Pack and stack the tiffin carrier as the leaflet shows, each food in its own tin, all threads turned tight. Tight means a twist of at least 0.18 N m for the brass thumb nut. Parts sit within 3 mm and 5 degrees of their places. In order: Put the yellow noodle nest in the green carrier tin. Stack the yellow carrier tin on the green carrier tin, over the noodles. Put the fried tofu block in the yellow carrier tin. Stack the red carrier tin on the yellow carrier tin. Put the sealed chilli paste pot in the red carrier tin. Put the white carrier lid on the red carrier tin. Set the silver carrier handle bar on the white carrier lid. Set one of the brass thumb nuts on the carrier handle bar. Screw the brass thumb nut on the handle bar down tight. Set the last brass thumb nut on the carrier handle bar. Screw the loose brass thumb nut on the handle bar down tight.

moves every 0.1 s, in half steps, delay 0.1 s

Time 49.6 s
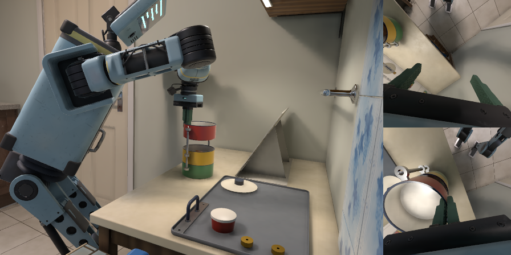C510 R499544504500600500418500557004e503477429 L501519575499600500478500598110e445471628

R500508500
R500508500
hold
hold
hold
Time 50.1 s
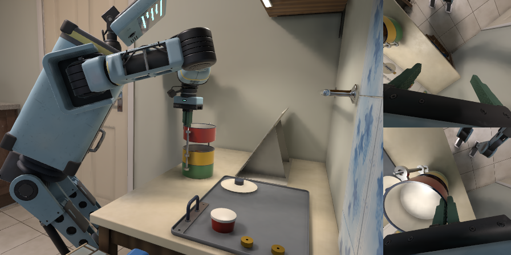C510 R499546504500600500418500557004e504478429 L501519575499600500478500598110e445471628

R500516500
R500532500
R500538500e505514504
R500530500e504510502
R498520499e503510503
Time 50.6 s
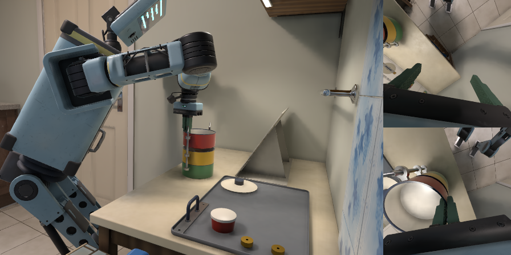C510 R499552504500600500418500558004e504481430 L501519575499600500478500598110e445471628

R498514499e501502503
hold
hold
hold
hold
R502500501500500500518
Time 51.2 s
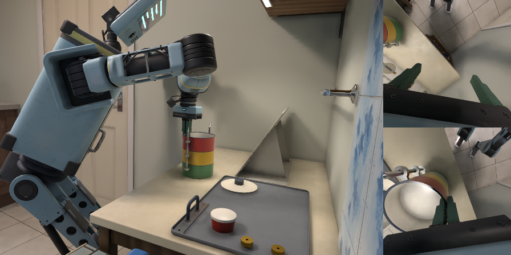C510 R499555504500600500418500557004e505482430 L501519575499600500478500598110e445471628

hold
hold
hold
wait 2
R498476499
R498452499500502500540
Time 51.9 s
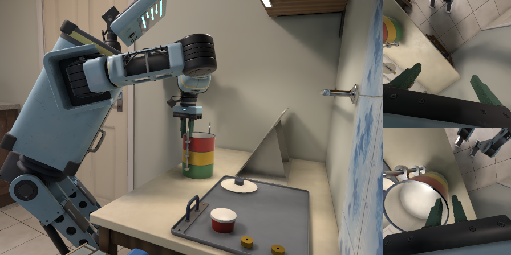C510 R499555504500600500418500557022e505482430 L501519575499600500478500598110e445471628

R502434490503512499540
R508428475504522495540
R515432448505532493538
R520444422505538493500e462472410
R525462404504538495500e454488396
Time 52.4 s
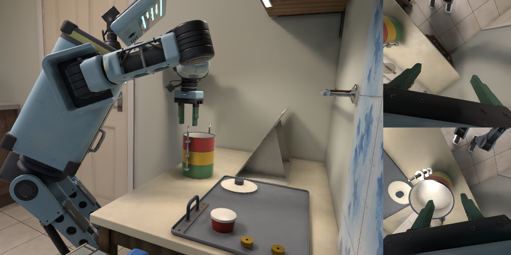C510 R501537497504600503430501572073e498473416 L501519575499600500478500598110e445471628

R527476399505538493500e449502394
R527492394505538493500
R526504396503538493500
R526518396503538493500
R527524399501538492500
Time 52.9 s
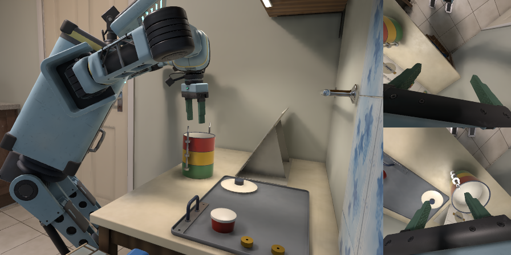C510 R508534469512599505460500592075e483479389 L501519575499600500478500598110e445471628

R527532399500536494500e438540431
R526538401501536492500e435538438
R525542404501536492500
R526544402499536491500
R524546402499534491500
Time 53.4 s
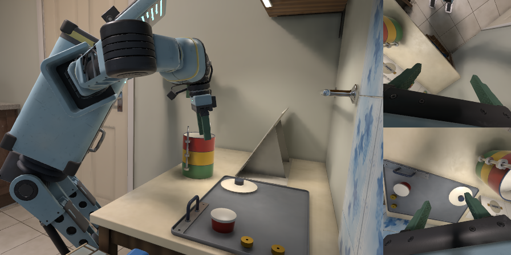C510 R515544442520598502494500600075e466491372 L501519575499600500478500598110e445471628

R523544403499534491500
R523546403499536493500
R525546404497536492500
R526548402497536492500
R522550405497536492500
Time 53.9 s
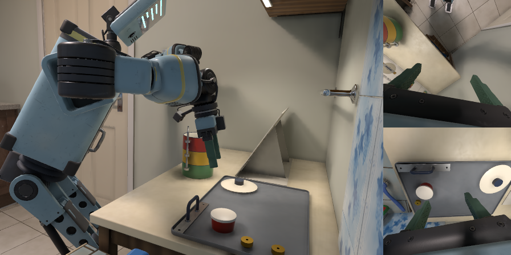C510 R522556415526596493527500596075e452500365 L501519575499600500478500598110e445471628

R520558415495538491500
R518562427495536491500
R511556453497528492500
R505544478498520495500
R501524492
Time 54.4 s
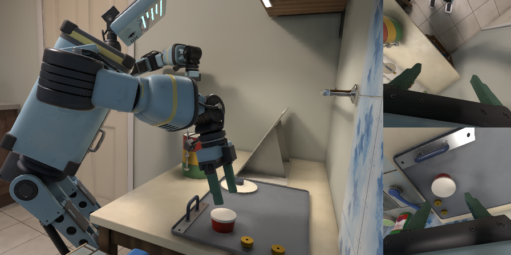C510 R526571396528594482554500584075e449502364 L501519575499600500478500598110e445471628

hold
hold
hold
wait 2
R501500503
hold
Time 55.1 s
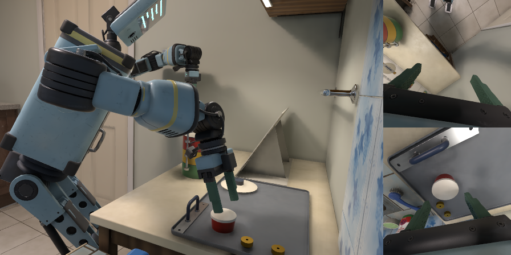C510 R526573396528594481556500583075e450502364 L501519575499600500478500598110e445471628

hold
hold
R498516499
R496530500
R496538498500502500500
R498538499
